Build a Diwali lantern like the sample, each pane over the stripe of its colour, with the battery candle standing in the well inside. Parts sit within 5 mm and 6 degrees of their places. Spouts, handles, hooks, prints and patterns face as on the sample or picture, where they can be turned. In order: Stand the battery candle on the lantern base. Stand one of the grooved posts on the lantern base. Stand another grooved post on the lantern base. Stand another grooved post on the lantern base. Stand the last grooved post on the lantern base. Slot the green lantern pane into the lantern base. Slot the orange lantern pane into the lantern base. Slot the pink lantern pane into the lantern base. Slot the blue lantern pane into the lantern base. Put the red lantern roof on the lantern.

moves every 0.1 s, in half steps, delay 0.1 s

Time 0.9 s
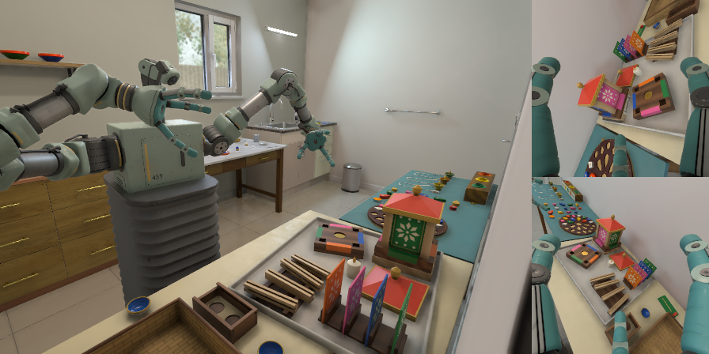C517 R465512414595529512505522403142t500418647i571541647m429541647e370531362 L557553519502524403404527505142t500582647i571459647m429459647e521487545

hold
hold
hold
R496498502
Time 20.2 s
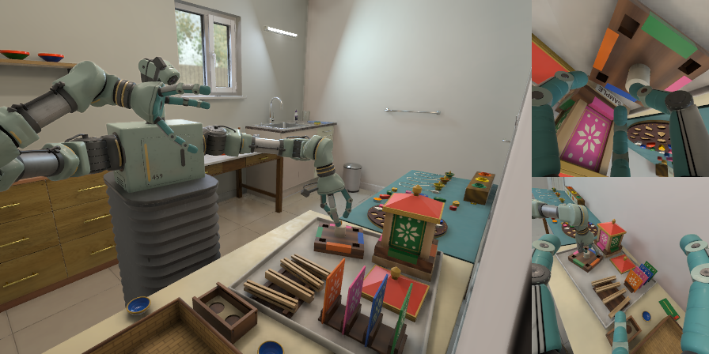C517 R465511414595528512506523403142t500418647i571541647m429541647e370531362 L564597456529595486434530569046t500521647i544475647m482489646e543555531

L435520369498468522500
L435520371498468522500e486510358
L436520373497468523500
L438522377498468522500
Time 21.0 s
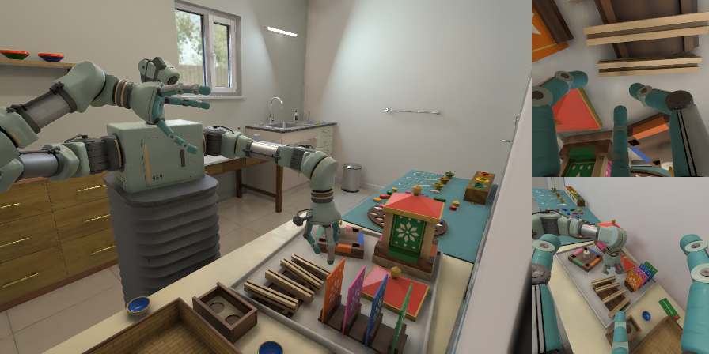C517 R465511414595528512506523403142t500418647i571541647m429541647e370531362 L545605417509599492410512542046t500521647i544475647m482489646e537556491

hold
hold
L498498501500500500500
hold
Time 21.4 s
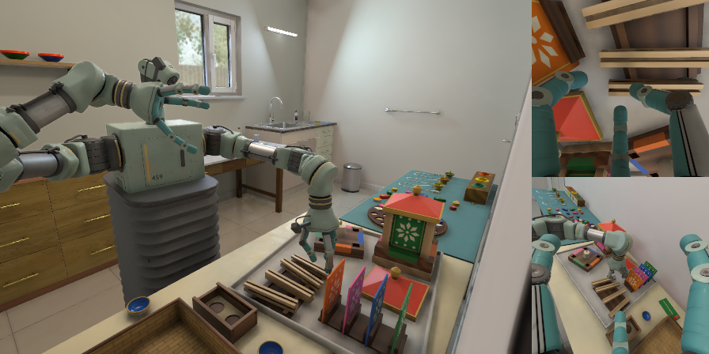C517 R465511414595528512506523403142t500418647i571541647m429541647e370531362 L543606413507599491408510539046t500521647i544475647m482489646e536557489

hold
L499496503
Lt500498500i487507500m490494500
Li490506502
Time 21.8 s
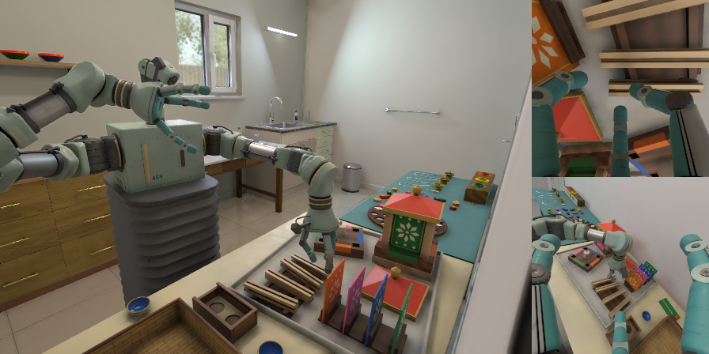C517 R465511414595528512506523403142t500418647i571541647m429541647e370531362 L543606413507599491408510539046t500521647i542476647m480489647e536557489

Li490506502m490494500
Li490506501
Li489506500
Li488507499
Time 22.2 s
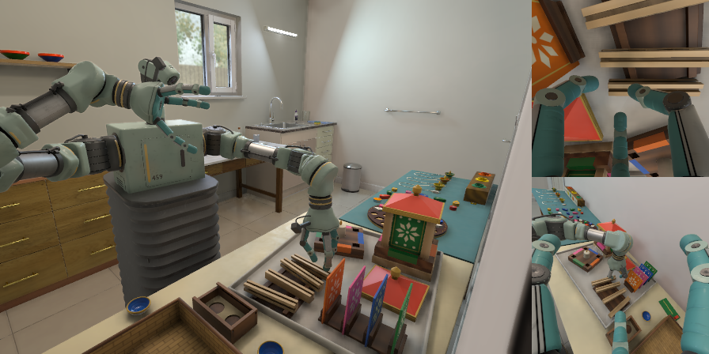C517 R465511414595528512506523403142t500418647i571541647m429541647e370531362 L543606413507599491408510539042t500519647i529483648m471483647e536557489

Li488507499
Li491505499
Li494503499
hold
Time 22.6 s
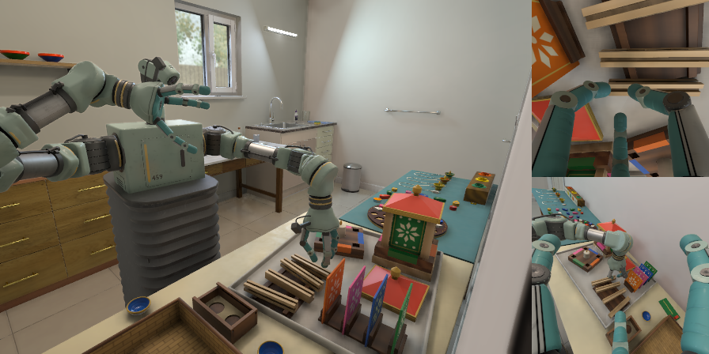C517 R465511414595528512506523403142t500418647i571541647m429541647e370531362 L543606413507599491408510539033t500519647i517490647m470483647e536557489

hold
L501514502
L501530502
L501546502
L499548503
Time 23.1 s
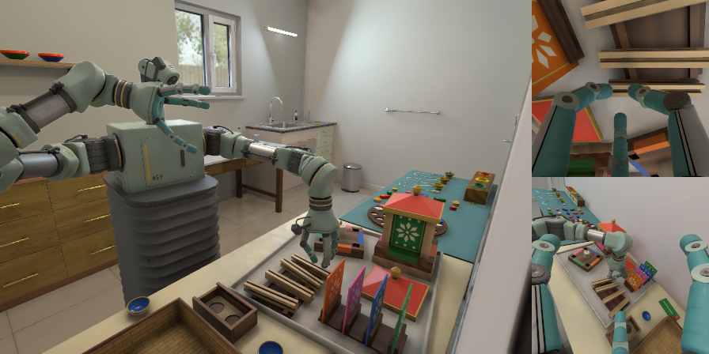C517 R465511414595528512506523403142t500418647i571541647m429541647e370531362 L543608413507599491408510539033t500519647i517490647m470483647e535559489

L499544503
L499540503
L499526503
hold
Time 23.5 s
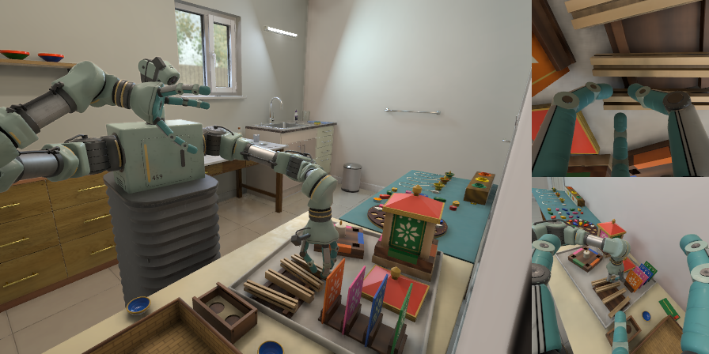C517 R465511414595528512506523403142t500418647i571541647m429541647e370531362 L543616413507599491408510539033t500519647i517490647m470483647e535563489

hold
hold
hold
Lt500494500i495503500m504502500
hold
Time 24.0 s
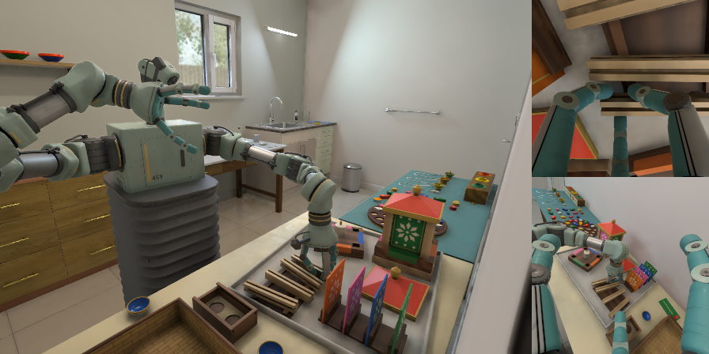C517 R465511414595528512506523403142t500418647i571541647m429541647e370531362 L543617413507599491408510539031t500518647i516491647m471483647e535564489

Lt500494500i495503500m504502500
Lt500494499i495503499m504503500
Lt500494500i495503500m504503500
Lt500494500i495503500m500501500
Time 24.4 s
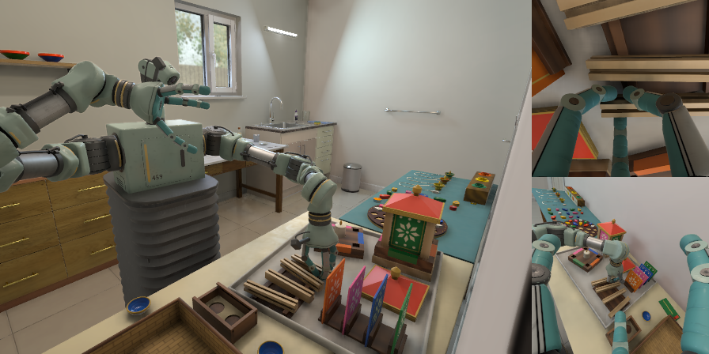C517 R465511414595528512506523403142t500418647i571541647m429541647e370531362 L543617413507599491408510539019t500511647i510494647m474485647e535564489

Lt500494500i495503500
Lt500494499i494503499m500500499
Lt500489494i487507492m516509494
Lt500481487i477514481m528516486
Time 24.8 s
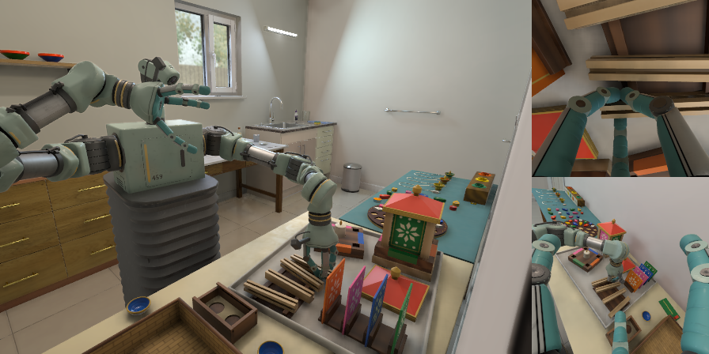C517 R465511414595528512506523403142t500418647i571541647m429541647e370531362 L543617413507599491408510539014t500507648i506496647m473484647e535564489

Lt500474480i470518470m537521477
hold
Li470517472
Lm535521478
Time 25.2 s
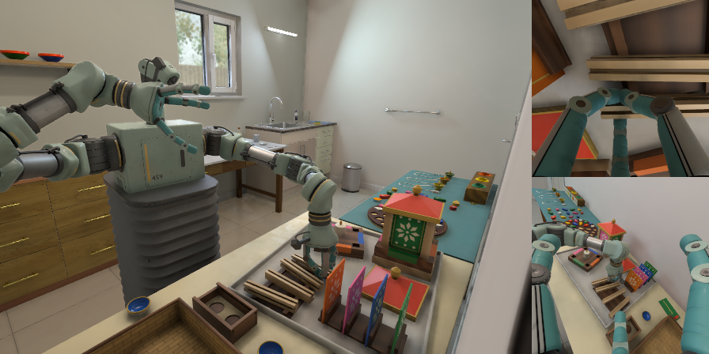C517 R465511414595528512506523403142t500418647i571541647m429541647e370531362 L543617413507599491408510539011t500505646i505497646m475485646e535564489

hold
hold
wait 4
L498472501
L498444501
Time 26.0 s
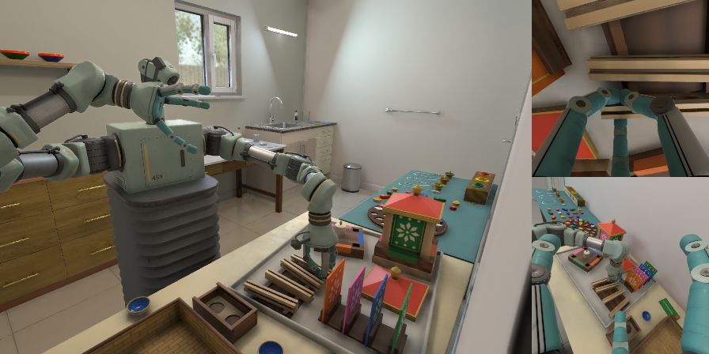C517 R465511414595528512506523403142t500418647i571541647m429541647e370531362 L543617413507599491408510539011t500505646i505497646m475486646e535563489

L498404501e504452490
L500378504
L505360511498498494500
L512356523493496488500
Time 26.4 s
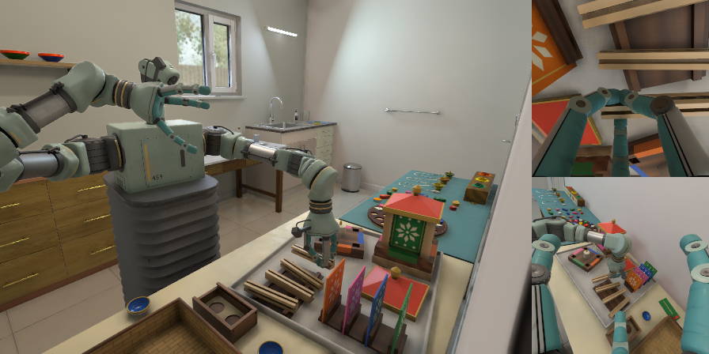C517 R465511414595528512506523403142t500418647i571541647m429541647e370531362 L543603413507599491408510539011t500505646i505497646m475486646e536554489

L521370541486492478500
L530392557481488469500
L537422569476484462500
L542446574474482459500
